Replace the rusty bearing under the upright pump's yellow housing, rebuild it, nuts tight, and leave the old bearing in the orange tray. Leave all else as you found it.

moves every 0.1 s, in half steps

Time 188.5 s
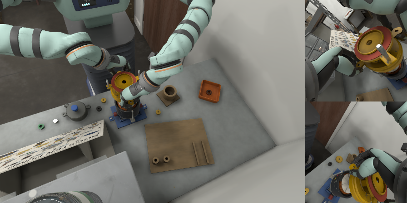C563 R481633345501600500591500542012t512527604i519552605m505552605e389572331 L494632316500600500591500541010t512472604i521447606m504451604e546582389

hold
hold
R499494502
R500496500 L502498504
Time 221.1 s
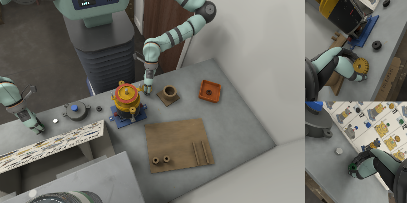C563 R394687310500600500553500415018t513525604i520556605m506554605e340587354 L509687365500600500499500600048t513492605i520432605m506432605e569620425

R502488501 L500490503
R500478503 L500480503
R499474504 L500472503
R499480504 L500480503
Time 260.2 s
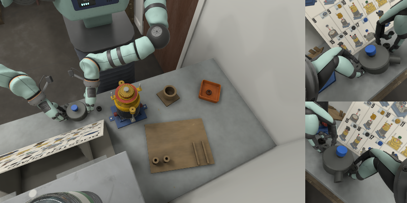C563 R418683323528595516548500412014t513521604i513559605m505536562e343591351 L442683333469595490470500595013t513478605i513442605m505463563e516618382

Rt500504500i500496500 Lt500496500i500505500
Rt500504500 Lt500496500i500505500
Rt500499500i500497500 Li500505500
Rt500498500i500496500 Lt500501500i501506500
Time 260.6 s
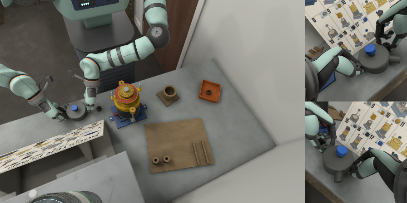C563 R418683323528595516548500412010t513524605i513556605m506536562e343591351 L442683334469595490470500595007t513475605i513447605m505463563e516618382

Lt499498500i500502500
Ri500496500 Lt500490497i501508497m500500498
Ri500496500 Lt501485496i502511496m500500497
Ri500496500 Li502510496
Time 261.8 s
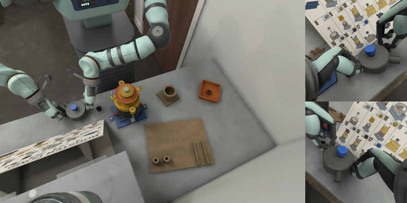C563 R418681323529595516549500413005t514525604i513549605m506537558e342590352 L442681333469595490470500595003t514472604i514450605m505463555e517617382

R499492502t502524490i505477488 Lt502478491i504521490m500499498
Rm500500497 Lt502476490i505523489
R499494502t502525490i505475488 L503494502t502475488i505524488
R499486502t501525490m500500498 L503488502
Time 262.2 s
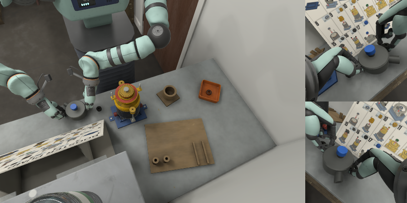C563 R418680323529595516549500413004t514526604i513548605m506537555e342589352 L441680333469595490470500595002t514471604i513451605m505462553e517617382

R499478502 L503478502500498500500
R499468502 L505466504e503478492
R499458502i505475487m500501499 L505458504e506472492
R499450502 L505452504e508472493
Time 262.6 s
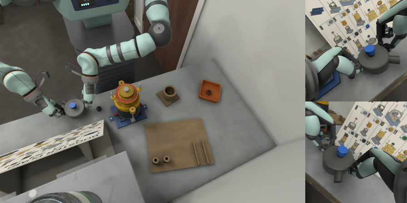C563 R418675323529595516549500413004t514526604i513549605m506537554e341585353 L442675333469595490469500595002t515471604i513450605m505462553e517613381

R500444503 L505444504e510470493
R500444503 L508442503e510468493
R503444502 L508442503e509466495
R504442501 L509442505t501476489e511466496
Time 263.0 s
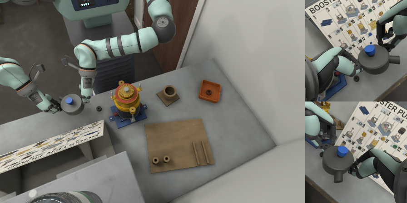C563 R419664323529595516549500413004t515527604i514549605m506538553e340577356 L442663333469595490469500595002t515471604i513450605m505462553e519606379

R504444501 L509444505e511468496
R506446502 L510446503e511468496
R506446502 L513444503e511466499
R509446502 L514444505e513466500
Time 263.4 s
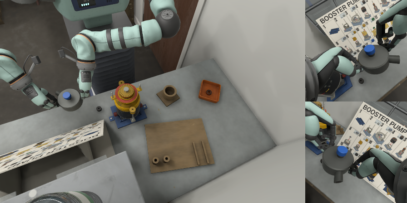C563 R420653323528595516549500413004t515527604i514549605m506538553e338572360 L444653333469595490469500595002t515471604i513450605m505462553e522599379

R510444503 L515444504e514466501
R513444503t499524489i505475486 L518446503
R516442502 L522442504
R520442503 L526440505
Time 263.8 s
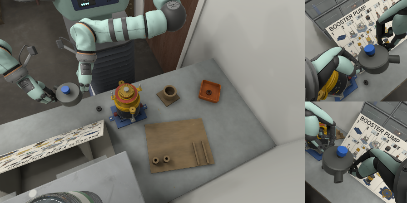C563 R424641323528595516549500413004t515526604i514548605m506538553e337569363 L447642334469595490469500595002t515471604i513450605m505462553e526592379

R526440502 L530438503
R533438503500498500500 L538440504
R539440505 L545440507t500476490
R548448504 L554446506
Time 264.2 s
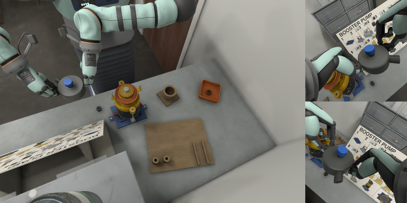C563 R431630324528595516549500413004t514526604i514548605m506538553e340567361 L454630334469594490469500595002t515471604i513450605m505462553e533584382

R555454504e542478465 L562454505
R563464503e552474459 L568464507
R568474504 L574474506
R569482505 L575484505
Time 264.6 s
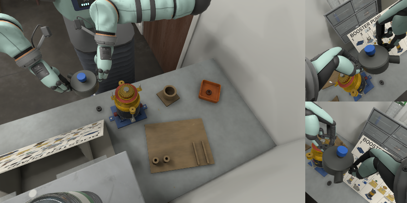C563 R444623324528595516549500413004t514526604i514548605m506538553e350562352 L468623334469594490469500595002t515471604i513451605m505462553e544581388

R568488504 L574490506
R566492506 L572492508
R565492504 L571492507
R560494504 L566494506
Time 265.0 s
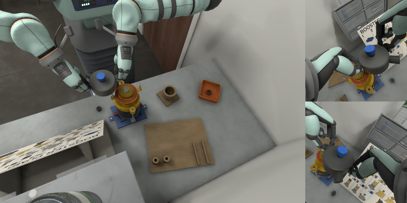C563 R459622324528595516549500413004t514526604i514548605m506538553e364559343 L482622335469594490469500595002t515471604i513451605m505462553e556582397

R558494504 L564496506t499476489
R552496505t498525490i505476487e559494480 L558496507
R548498504e553494483 L554498506500498500500
R539502502e547502485 L545502504
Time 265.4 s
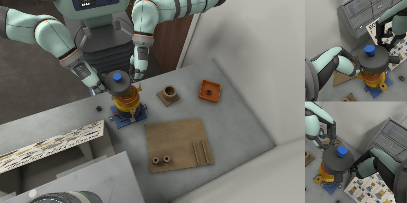C563 R472623325528595516549500413004t514526604i513548605m506538553e376558339 L495623335469594490469500595002t514471604i513451605m505462553e563584405

R529508502e537506488 L535508504
R516512502 L522512504
R504514501 L510514503
R497516500 L503516502
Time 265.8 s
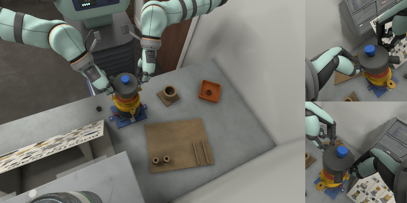C563 R477626325528595516549500413004t514526604i513548605m506538553e382559337 L500626336468594490469500595002t514471604i513451605m505462553e566587408

R494516501 L502516504
hold
R496498502
hold
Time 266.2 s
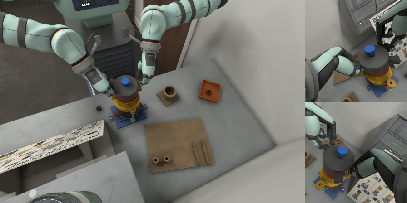C563 R477629325528594516549500413004t514526604i513548605m506538553e382561336 L499629336469594490469500595002t514471604i513451605m505462553e566588408

L502496504
hold
R494500501 L502500504
R495506504500498500500 L501504506
R496508502 L501508506
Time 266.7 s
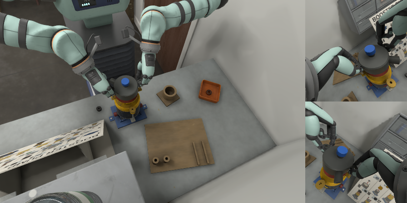C563 R476630325528594516550500413004t514526604i513548605m506538553e382562335 L499630336469594490469500595002t514471604i513451605m505462553e566589408

R496510502 L502510504
R496510502 L502512504
R496510502 L502512504
R494510501 L502510504
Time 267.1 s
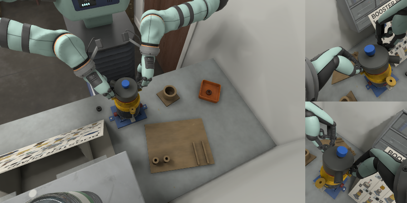C563 R476634326528594517550500413004t514526604i513548605m506538553e383564334 L499634336469594490469500595002t514471604i513451605m505462553e566592408

R496510502 L503508502
R497504500 L503502502
hold
hold
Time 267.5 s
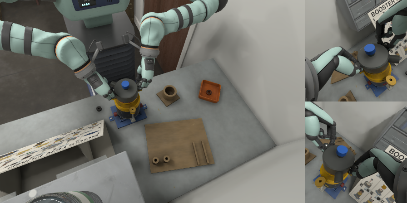C563 R476635326528594517550500413003t514527604i514547604m506538553e383566334 L499635336469594490469499595001t514470604i513451605m505462553e566593408

L503496502498498499500
hold
hold
L504492501
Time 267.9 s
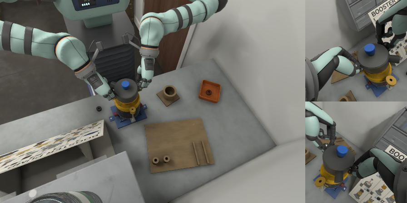C563 R476636326528594517550500413003t514527604i514547604m506538553e383566334 L499636336469595490468500595001t514470604i513451605m505462553e566593408

R497494498
L504494498
R498494496
R498496496 L504496501500500500500
